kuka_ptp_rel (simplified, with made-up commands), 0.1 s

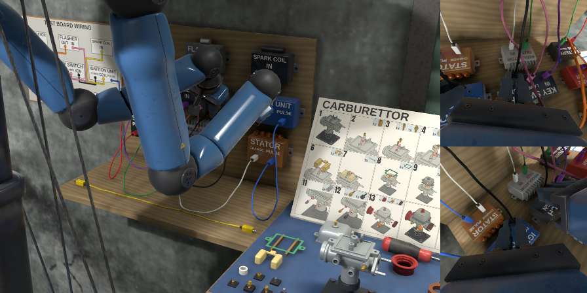R joints 12 7 112 39 -80 10, 588 -185 232, 63 50 -59, 0 77 64, 12. L joints -44 30 85 -39 -95 27, 586 -77 234, 60 29 -74, -1 93 36, 12. Torso joints 737. Base. Camera -676 -776 677, 83 44 -36, 47 -88 2

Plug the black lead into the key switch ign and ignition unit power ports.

R: PTP_REL {A1 -0.24, A2 0.11, A3 -0.23, A4 -0.14, A5 0.23, A6 0.08}
R: GRIP(0.0)
L: PTP_REL {A1 0.10, A2 -0.25, A3 0.04, A4 -0.04, A5 0.87, A6 0.19}
L: GRIP(0.0)
